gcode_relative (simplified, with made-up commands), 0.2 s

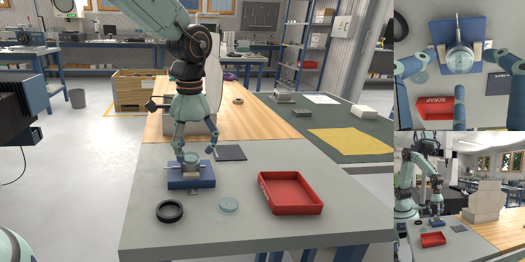R 396 160 89, 3 1 -100, 65 76 2, 73, tips 0 -45 146, 38 22 147, -38 22 147. Base. Camera 295 -351 376, 20 89 -41, 98 -21 2

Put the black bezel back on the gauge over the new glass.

G91 G1 X-13.1 Y-23.3 Z14.1 A2.7 B-7.8 C-1.2 S76.3
